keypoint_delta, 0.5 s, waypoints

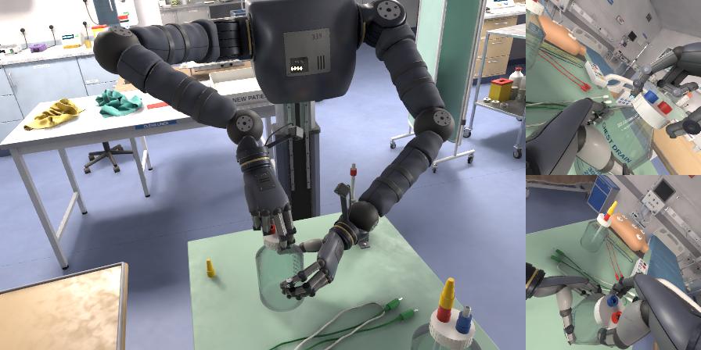R -9 483 624, 0 100 0, 34 0 -94, 58, tips 15 10 124, 24 82 125, 7 83 125, -10 41 66, -21 39 59. L 0 572 619, -96 26 -5, -5 1 100, 94, tips 15 12 123, 21 -98 126, 4 -97 126, -13 -95 122, -27 -92 108. Base. Camera 652, -4 48 87, 100 8 0

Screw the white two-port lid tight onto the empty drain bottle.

R500501500521499483479499514t500513499i499492500m500492499r500500498l499500499 L500500499501500486500501516t500479504i499512502m500509500r500503500l500498500 B500500500
